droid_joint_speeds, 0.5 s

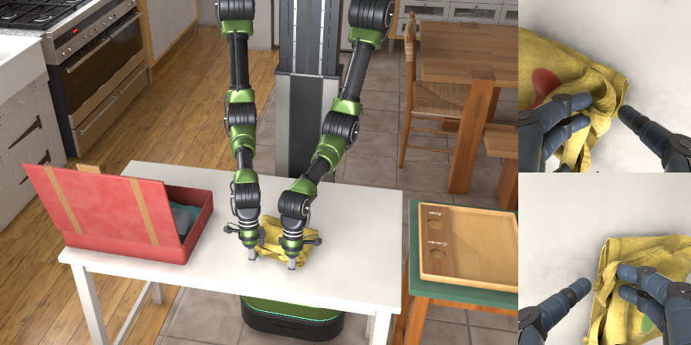R joints -18 25 59 1 -69 -164, 551 -42 42, -44 6 -90, -90 -7 43, 26, tips 0 -22 145, 12 21 146, -12 21 147. L joints -15 26 57 -5 -70 -156, 564 77 41, -44 -6 -90, 89 11 -44, 26, tips 0 22 145, 12 -21 146, -12 -21 146. Torso joints 713. Base. Camera 1838 304 1232, -80 -21 -56, -24 97 -1

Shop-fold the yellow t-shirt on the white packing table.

[-0.03, -0.21, 0.53, -0.11, 0.01, 0.06, 0.79, 0.000, 0.000, 0.000, 0.000, 0.000, 0.000, 0.000, 0.000, 0.000, -0.02, -0.22, 0.56, -0.09, 0.00, 0.04, 0.79, 0.000, 0.000, 0.000, 0.000, 0.000, 0.000, 0.000, 0.000, 0.000, 0.000, 0.000, 0.000, 0.000]
